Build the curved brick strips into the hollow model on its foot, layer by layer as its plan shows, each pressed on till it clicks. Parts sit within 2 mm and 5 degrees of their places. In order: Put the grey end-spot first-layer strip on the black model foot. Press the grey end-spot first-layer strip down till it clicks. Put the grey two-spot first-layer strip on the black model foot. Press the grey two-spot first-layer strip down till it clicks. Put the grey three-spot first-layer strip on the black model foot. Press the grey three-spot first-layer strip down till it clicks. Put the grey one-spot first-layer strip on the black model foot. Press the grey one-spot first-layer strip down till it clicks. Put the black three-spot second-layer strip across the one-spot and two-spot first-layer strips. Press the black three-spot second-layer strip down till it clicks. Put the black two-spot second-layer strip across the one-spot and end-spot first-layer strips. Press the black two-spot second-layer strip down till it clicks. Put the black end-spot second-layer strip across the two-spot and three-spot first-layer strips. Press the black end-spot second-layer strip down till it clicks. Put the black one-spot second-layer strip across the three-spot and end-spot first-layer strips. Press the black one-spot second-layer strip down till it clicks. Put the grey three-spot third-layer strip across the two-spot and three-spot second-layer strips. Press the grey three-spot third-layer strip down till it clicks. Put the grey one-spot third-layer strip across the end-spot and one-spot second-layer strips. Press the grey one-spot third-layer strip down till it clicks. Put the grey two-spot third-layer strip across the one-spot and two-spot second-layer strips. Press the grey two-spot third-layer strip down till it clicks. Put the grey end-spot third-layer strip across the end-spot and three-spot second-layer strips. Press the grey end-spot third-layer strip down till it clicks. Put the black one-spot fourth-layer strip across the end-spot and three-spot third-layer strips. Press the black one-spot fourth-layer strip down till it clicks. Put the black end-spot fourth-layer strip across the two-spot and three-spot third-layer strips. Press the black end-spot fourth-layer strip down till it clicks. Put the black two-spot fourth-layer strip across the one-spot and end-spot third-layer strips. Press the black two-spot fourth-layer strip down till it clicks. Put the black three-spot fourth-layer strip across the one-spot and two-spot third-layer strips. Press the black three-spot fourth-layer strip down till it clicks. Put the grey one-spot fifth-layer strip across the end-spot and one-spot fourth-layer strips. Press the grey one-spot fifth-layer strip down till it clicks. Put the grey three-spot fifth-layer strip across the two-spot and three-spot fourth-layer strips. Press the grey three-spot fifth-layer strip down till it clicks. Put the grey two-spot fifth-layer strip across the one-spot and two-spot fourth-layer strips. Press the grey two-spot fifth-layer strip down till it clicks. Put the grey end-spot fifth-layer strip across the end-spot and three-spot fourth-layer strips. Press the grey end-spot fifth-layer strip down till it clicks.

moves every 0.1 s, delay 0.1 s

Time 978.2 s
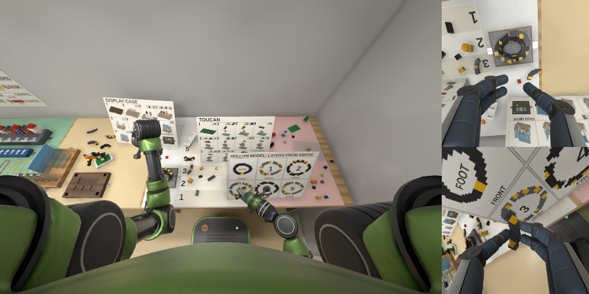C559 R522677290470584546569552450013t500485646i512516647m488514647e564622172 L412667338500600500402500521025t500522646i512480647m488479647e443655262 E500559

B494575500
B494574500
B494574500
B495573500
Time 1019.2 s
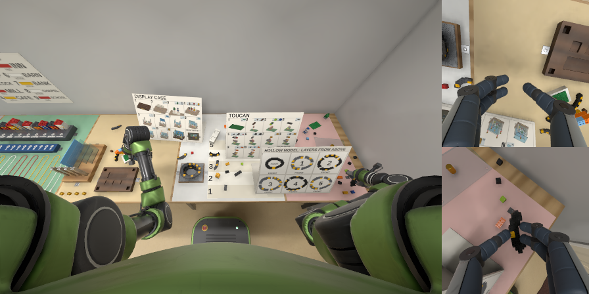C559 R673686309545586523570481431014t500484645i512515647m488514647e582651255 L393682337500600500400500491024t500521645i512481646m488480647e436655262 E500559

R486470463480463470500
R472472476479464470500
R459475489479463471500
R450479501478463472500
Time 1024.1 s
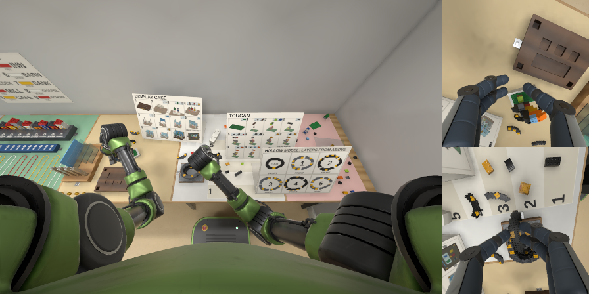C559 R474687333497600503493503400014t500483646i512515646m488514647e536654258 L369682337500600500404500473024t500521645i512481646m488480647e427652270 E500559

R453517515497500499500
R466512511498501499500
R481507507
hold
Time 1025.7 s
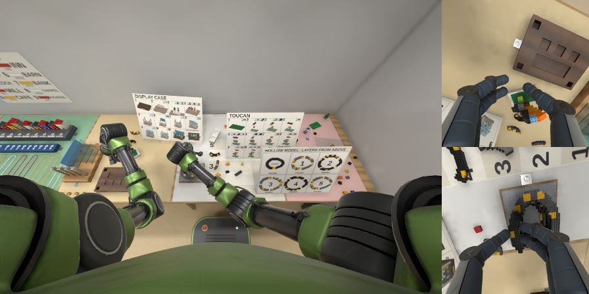C559 R454695340500600498493498400014t500483646i512515646m488514647e520647270 L369681337501600500404501473024t500521645i512481646m488480647e427652270 E500559

R502507498
R502507499
R501505499
R501504499
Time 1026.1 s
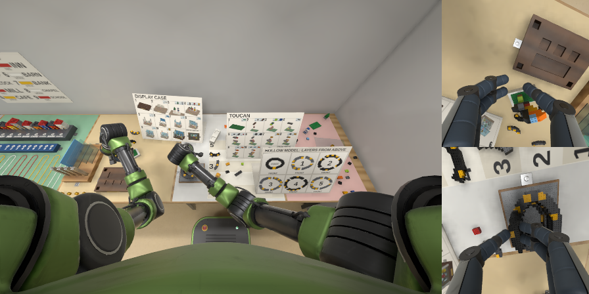C559 R454697340500600498493498400014t500483646i512515646m488514647e521647269 L369681337501600500404501473024t500521645i512481646m488480647e427652270 E500559

hold
R501501499
hold
hold
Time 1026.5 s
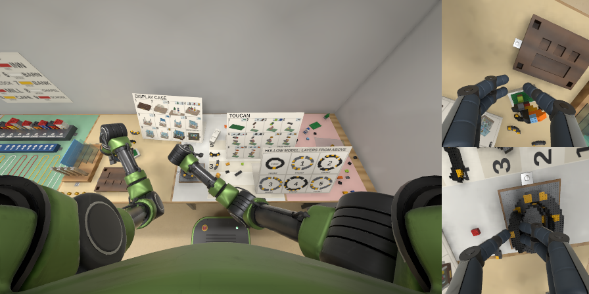C559 R454698340500600498493498400014t500483646i512515646m488514647e521647269 L369681337501600500404501473024t500521645i512481646m488480647e427652270 E500559

hold
Rt500504499i500497499m500498499
Rt500501500i500499500m500499500
Rt500499500i500501500m500501500
Rt500498500i500502500m500502500
Rt500496500i500503500m500504500
Ri500504500m500504500
Ri500503500m500504500
hold
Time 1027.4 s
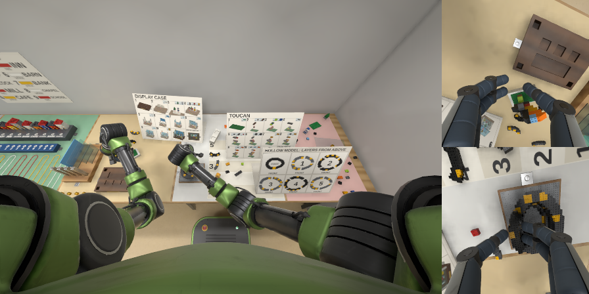C559 R454698340500600498493498400022t500479646i512519647m488518647e521647269 L369681337501600500404501473024t500521645i512481646m488480647e427652270 E500559

hold
R501497499
R501495499
R501491499
R501490500
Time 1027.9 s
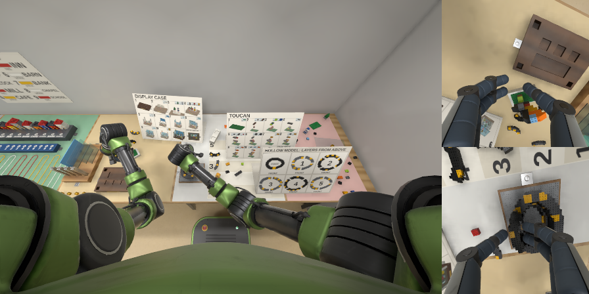C559 R454697340500600498493498400024t500479646i512520647m488520647e521647269 L369681337501600500404501473024t500521645i512481646m488480647e427652270 E500559

R501491501
R501494503
hold
hold
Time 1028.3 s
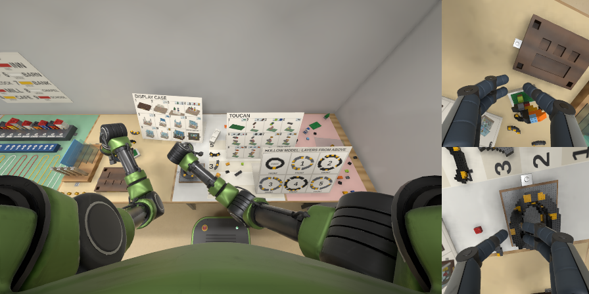C559 R454695340500600498493498400024t500479646i512520647m488520647e520647270 L369681337501600500404501473024t500521645i512481646m488480647e427652270 E500559

hold
hold
R500498504
R500498508
R500499510
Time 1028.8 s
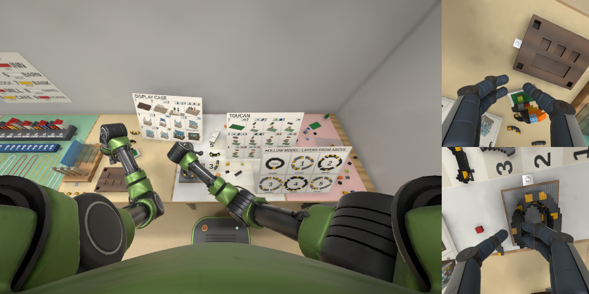C559 R454695341500600498493498400024t500479646i512520647m488520647e520647270 L369681337501600500404501473024t500521645i512481646m488480647e427652270 E500559

R500502508
R500504504
R500506501
R501509500
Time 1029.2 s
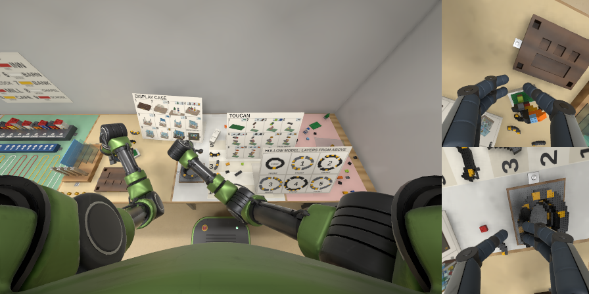C559 R454695344500600498493498400024t500479646i512520647m488520647e519646272 L369681337501600500404501473024t500521645i512481646m488480647e427652270 E500559

R501511499
R501514499
R501516499i500502501 L501500500
hold
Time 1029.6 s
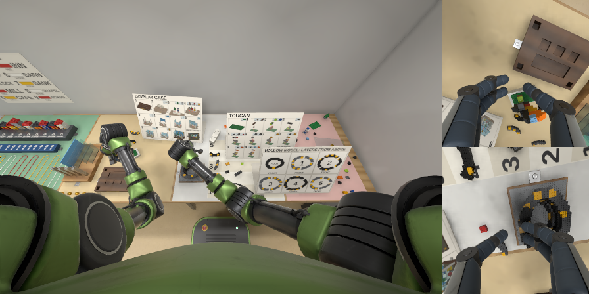C559 R453696345499600498493498400023t500479646i512518645m488519645e518646273 L369681338500600500404500473024t500521645i512481646m488480647e427652271 E500559

Rm500501502
R502508499i500503503
R502502499m500501503
R502498498i500503504
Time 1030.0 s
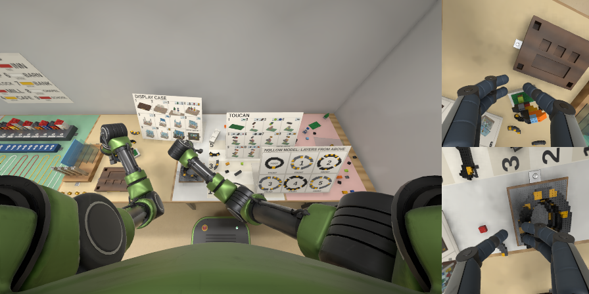C559 R453696345499600497493497400023t500479646i512519645m488520645e518645274 L369681338500600500404500473024t500521645i512481646m488480647e427652272 E500559

R502495496i500503503
R502495490i500503502
R502495486
R502496487m500499500
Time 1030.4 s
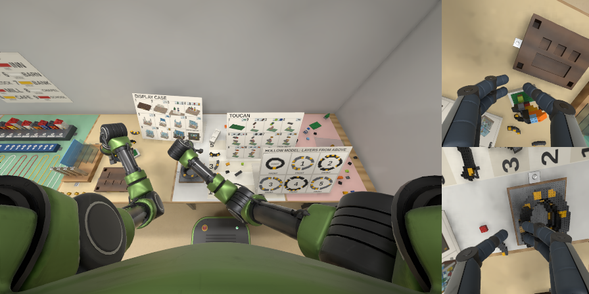C559 R454695344500600497493497400024t500479646i512519648m488521648e519646272 L369682337501600500404501473024t500521645i512481646m488480647e427652270 E500559

Ri500501499m500499499
Ri500499499
R501499499i500498499
Ri500499499
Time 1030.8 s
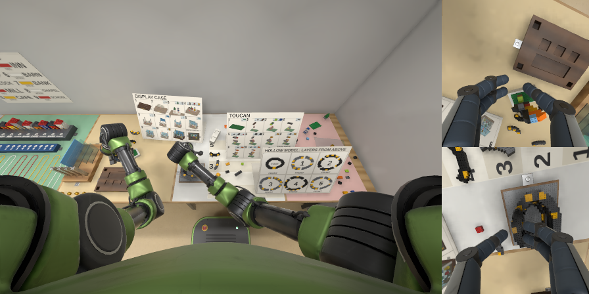C559 R454694341500600498493498400024t500479646i512521648m488520647e520647270 L369681337501600500404501473024t500521645i512481646m488480647e427652271 E500559

Ri500499499
R501493499500501500500 L501497499502496502500t500505500i500494500m500494500
R501481499500503500500 L501495499505490504500
R503464498501508501500 L502492500510482506500t500505500
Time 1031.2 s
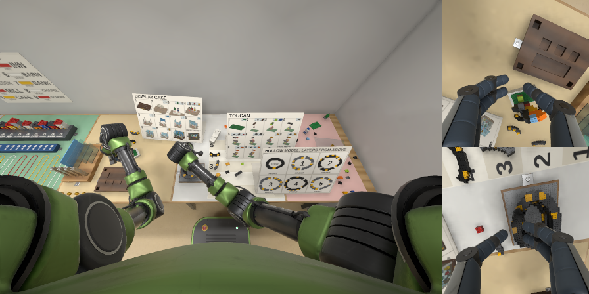C559 R454694341500600498493498400024t500479646i512520647m488520647e520647270 L369681337500600500404500472025t500522645i512480646m488480647e427652270 E500559

R507448497501513501500 L502490502515474508500
R520444491501519501500 L503488504520467509500
R541452484501522501500 L503488508524463508500
R561467476501524501500 L503490511527461506500
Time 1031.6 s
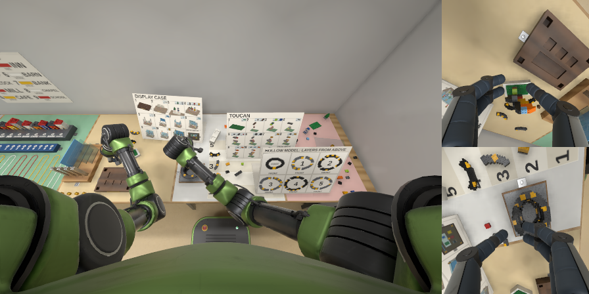C559 R456680340498600499481499402024t500479646i512520647m488520647e519646271 L369679338491599514414499449035t500527645i512475646m488475647e429653268 E500559

R575483472502525501500 L502493513530460504500
R580493469502525501500 L502494514531461501500
R582499468501525501500 L501496514533461498500
R582500469501525501500 L501498515533463494500
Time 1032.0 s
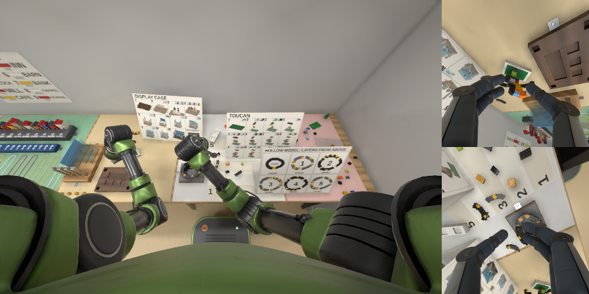C559 R477672332496600502455500411024t500479646i512520647m488520647e530652264 L370676343474589537444517419035t500527645i512475646m488474647e431654265 E500559

R582501469501525501500 L501499516534464490500
R582501469501525500500 L501500517533464485500
R583501468501525500500 L501500518531465481500
R583500468501525500500 L500499518528465476500
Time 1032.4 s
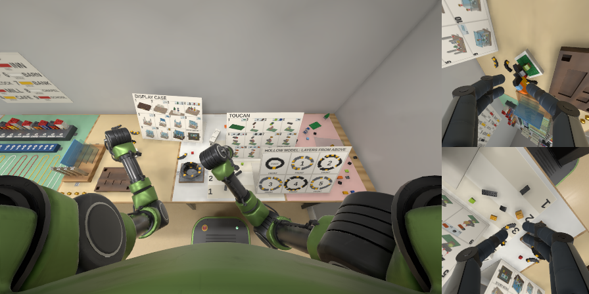C559 R503672323495600505432500427024t500479646i512520647m488520647e546656251 L369675349462575555483552417035t500527645i512475646m488474647e432655262 E500559

R583500468500525499500 L500499519525466472500
R582500469499525498500 L500499519522466469500
R582501469498525498500 L500499520520466468500
R582501469497525498500 L499498520516466467500
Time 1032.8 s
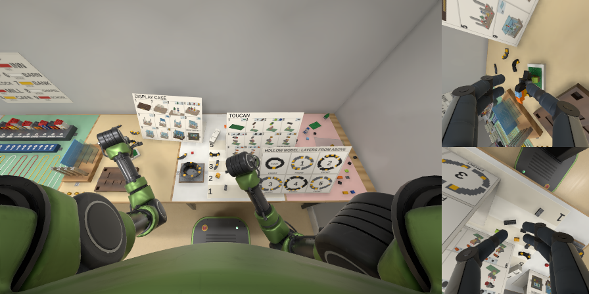C559 R529672313496600507414500449024t500479646i512520647m488520647e558657236 L369675356460569561531572438035t500527645i512475646m488474647e429654265 E500559

R582501469495525498500 L499498520512466465500
R582500469494525498500 L499498520509465464500
R582500469494525499500 L500498521506465464500
R582500469494525500500 L500498521504463465500
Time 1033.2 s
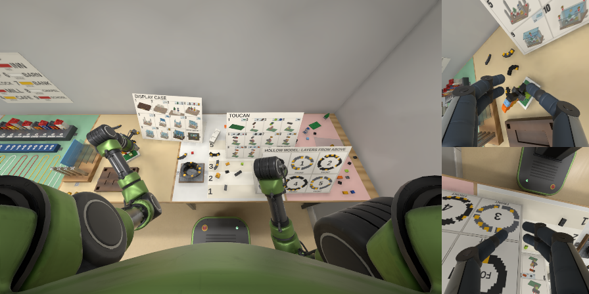C559 R556672303498600503403499474024t500479646i512520647m488520647e558654222 L369675363464574557575559471035t500527645i512475646m488474647e423651270 E500559

R582501468494525500500 L500498520502462467500
R583501468495525501500 L499498520501461468500
R583501468496525501500 L500498520500460470500
R583501468498525500500 L500498520499458472500
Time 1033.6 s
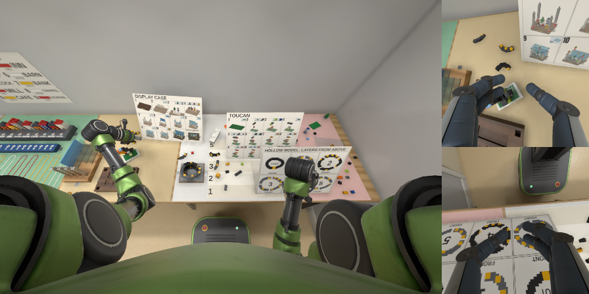C559 R582672294497600497400497502024t500479646i512520647m488520647e547654221 L369675370473585545596525510035t500527645i512475646m488474647e418648277 E500559

R583502468500525498500 L500498520498457473500
R577508470502522496500 L500499520497456475500
R566517475502517495500 L500500520496455477500
R549523482502510495500 L500502520494454479500
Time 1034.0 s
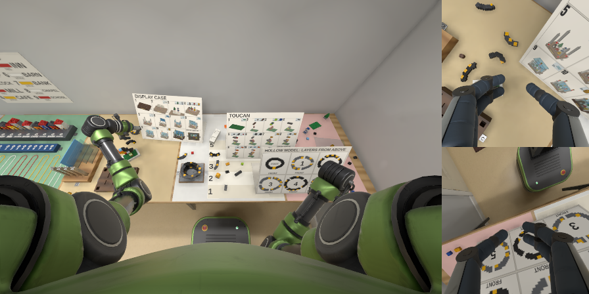C559 R608673284495600498405496530024t500479646i512520647m488520647e543656233 L369675376482593532584497555035t500527645i512475646m488474647e414645282 E500559

R532525488501505496500 L500504520493453481500
R518521494 L500507519492453483500
R509513497 L500509517491453486500
L501511513491455488500
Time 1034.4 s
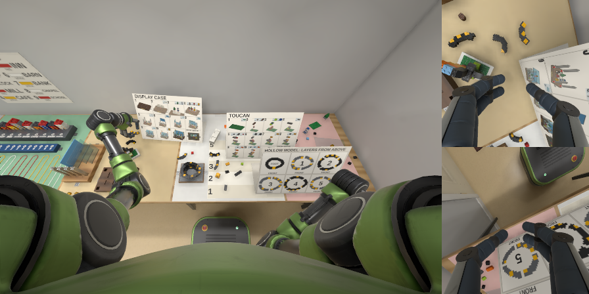C559 R621680279499600500408499538024t500479646i512520647m488520647e543656236 L368677383491598517542488590035t500527645i512475646m488474647e413641287 E500559

L501511510491460491500
L501510506493467494500
L500508503494475496500
L501506500496483498500
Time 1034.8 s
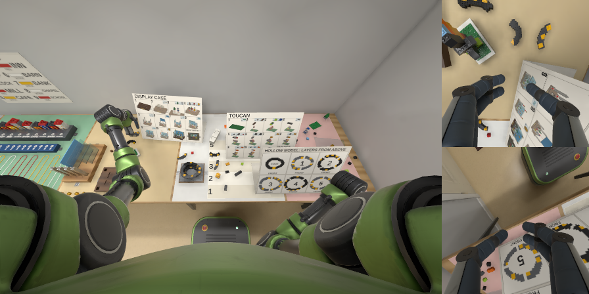C559 R622681279500600500408500538024t500479646i512520647m488520647e543656236 L368681387499600504496496600035t500527645i512475646m488474647e413638293 E500559

L500502499
hold
hold
hold
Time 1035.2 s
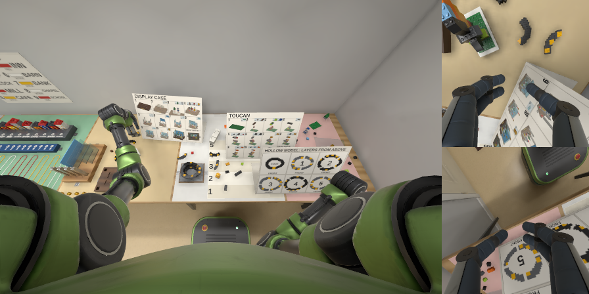C559 R622681279500600500408500538024t500479646i512520647m488520647e543656236 L369683387500600500481500598035t500527645i512475646m488474647e414637294 E500559

B500501500
B500509500
B500524500
B500539500
B501547500
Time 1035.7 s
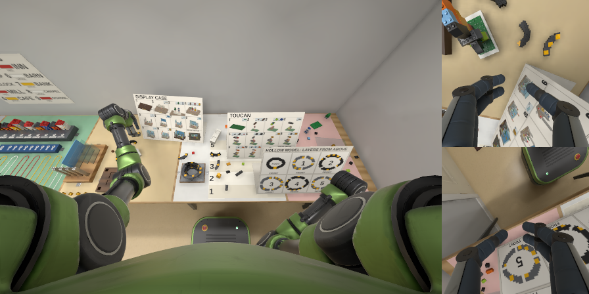C559 R621682279499600500408499538024t500479646i512520647m488520647e540656236 L367682387499600500481500598035t500527645i512475646m488474647e411637294 E500559

B501547500
B500539500
R504502499 B500524500
hold
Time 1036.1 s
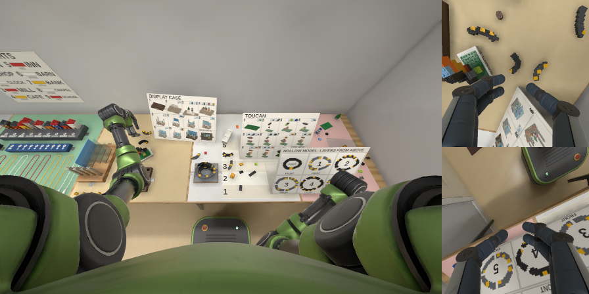C559 R623680279500600500408500538024t500479646i512520647m488520647e546656236 L370684387501600500481500598035t500527645i512475646m488474647e417637294 E500559

hold
hold
hold
hold
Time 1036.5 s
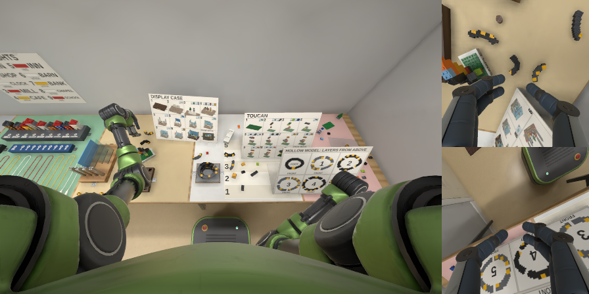C559 R622682279499600500408499538024t500479646i512520647m488520647e542656236 L369682387500600500481500598035t500527645i512475646m488474647e413637294 E500559

hold
hold
hold
hold
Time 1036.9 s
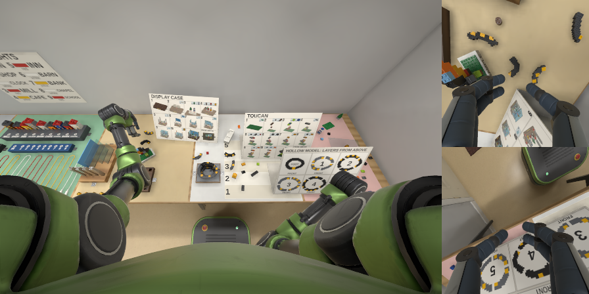C559 R623681279500600500408500538024t500479646i512520647m488520647e544656236 L369683387501600500481500598035t500527645i512475646m488474647e415637294 E500559

hold
hold
hold
L499511499
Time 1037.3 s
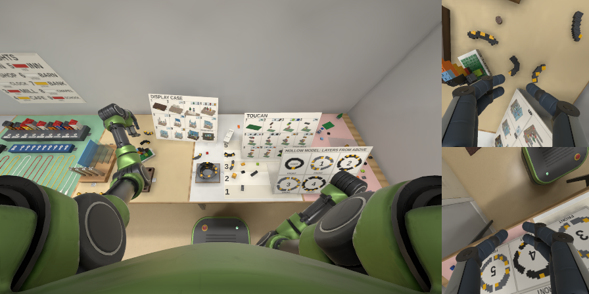C559 R622681279500600500408500538024t500479646i512520647m488520647e542656236 L368682387500600500481500598035t500527645i512475646m488474647e413637294 E500559

L500524498499500500500
L500538498
L500545498499500500500
L499542498499500500500
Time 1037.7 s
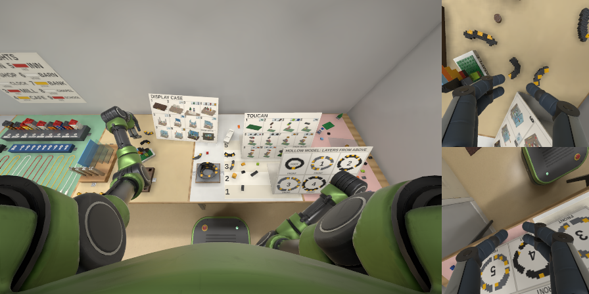C559 R622681279500600500408500538024t500479646i512520647m488520647e543656236 L368689387500600499481501598035t500527645i512475646m488474647e414637294 E500559

L499533498
L500519498
L500509499
hold
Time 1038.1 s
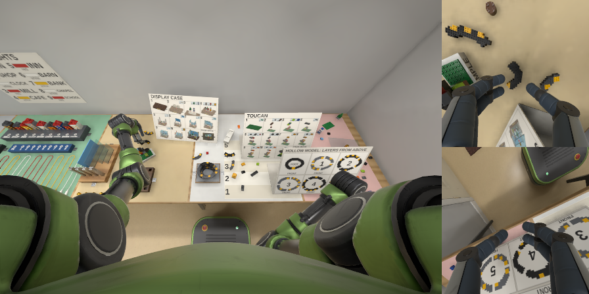C559 R622681279500600500408500538024t500479646i512520647m488520647e543656236 L368701386501600498481502598035t500527645i512475646m488474647e413637295 E500559

hold
L501499499
hold
L501503499
L500510499500501500500
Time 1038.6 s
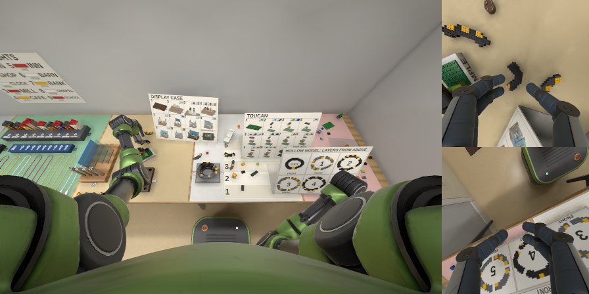C559 R622681279500600500408500538024t500479646i512520647m488520647e543656236 L368702386500600498481502598035t500527645i512475646m488474647e413637295 E500559

L500516499
L500519499499501500500
L500517499
L500513499
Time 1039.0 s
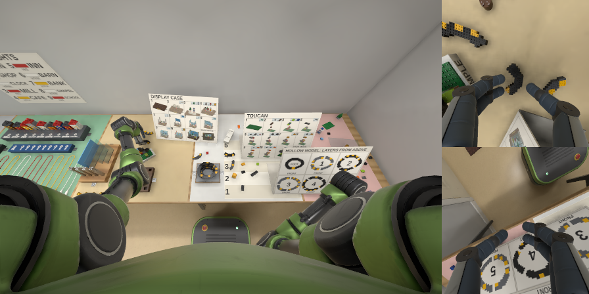C559 R622681279500600500408500538024t500479646i512520647m488520647e543656236 L368706386501600498482502598035t500527645i512475646m488474647e413636296 E500559

L501509499
hold
hold
hold
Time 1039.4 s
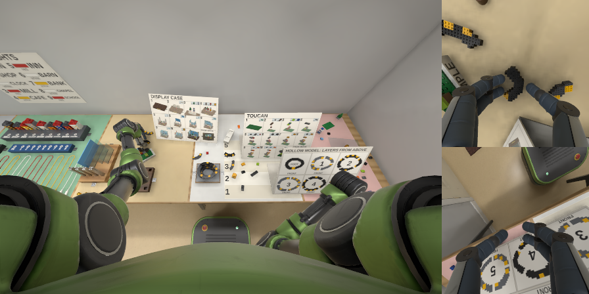C559 R622681279500600500408500538024t500479646i512520647m488520647e543656236 L368710386500600497482503598035t500526645i512475646m488474647e412635297 E500559

Lt500496500i500504500m500504500
Li500505500m500505500
Lm500505500
Lt500496500i500505500m500505500
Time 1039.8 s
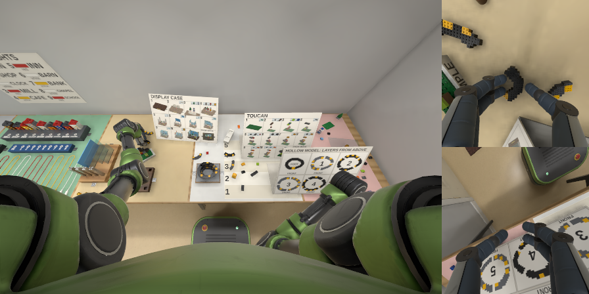C559 R622681279500600500408500538024t500479646i512520647m488520647e543656236 L368710387500600498482502598029t500524645i512478646m488478647e412635297 E500559

Lt500496500i500505500m500505500
Lt500496500i500505500m500505500
Lt500501500i500505500m500506500
Lt500498499i500501499m500502499
Lt500495499i500502499m500503499
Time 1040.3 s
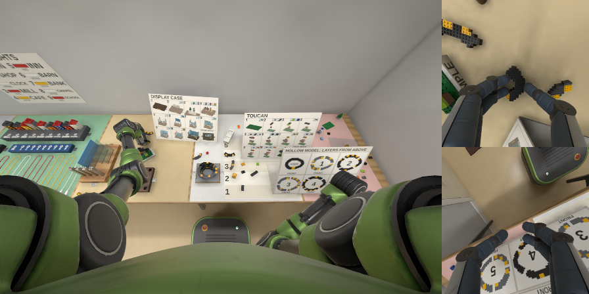C559 R622681279500600500408500538024t500479646i512520647m488520647e543656236 L368710387500600498482502598023t500523646i512483647m488483647e412635297 E500559

L500503499i500501499m500501499
L500504499t500494499i500502499m500502499
L501505498m500503499
hold
hold
